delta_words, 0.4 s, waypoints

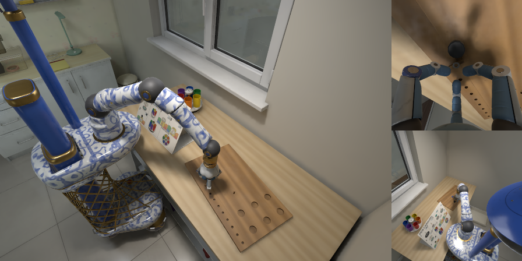R 65 888 542, 0 100 0, 84 0 -54, 26, tips 0 -21 132, 18 10 132, -18 10 132. Base. Camera 1675, 0 70 71, 100 0 0

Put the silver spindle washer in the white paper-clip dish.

R left 1 down 24 away 5 tipaway 0 open 1t500501500i499500500m501500500 B500500500
